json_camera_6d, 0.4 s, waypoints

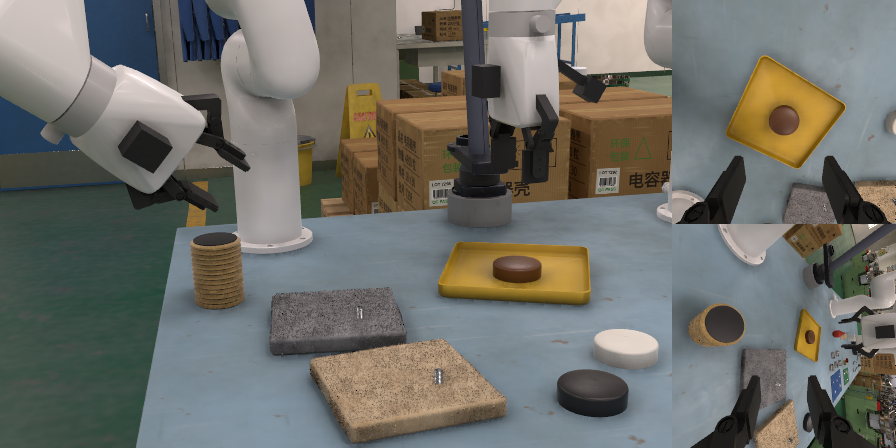R -130 -52 885, 68 42 60, 62 -76 -17, 48. L 221 -75 1009, 4 96 27, 25 25 -94, 76. Camera 354, -4 -96 -27
{"right": {"position": [-0.130, -0.052, 0.885], "rotation": [-0.387, -0.487, 0.783, 0.623, -0.764, -0.168], "gripper": 0.048}, "left": {"position": [0.221, -0.075, 1.009], "rotation": [0.967, -0.101, 0.232, 0.251, 0.249, -0.936], "gripper": 0.076}}

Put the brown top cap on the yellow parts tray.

{"done": true}
